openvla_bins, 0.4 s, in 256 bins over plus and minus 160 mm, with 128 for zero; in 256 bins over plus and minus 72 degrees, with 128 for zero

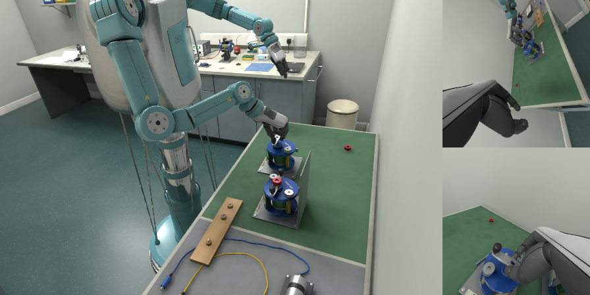R 196 -36 1013, 22 64 73, 90 16 -41, 7, tips 16 30 124, 16 59 125, 6 45 63. L 277 -326 1303, 41 72 56, -25 -50 83, 11, tips 16 -28 124, 16 -65 125, 6 -43 74. Base. Camera 656, -9 -84 -53

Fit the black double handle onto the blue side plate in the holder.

130 132 130 125 131 130 0 128 128 128 128 128 128 128 128 128 128 128 128 128 128 128 29 128 128 128 128 128 128 128 128 128 128 128 128
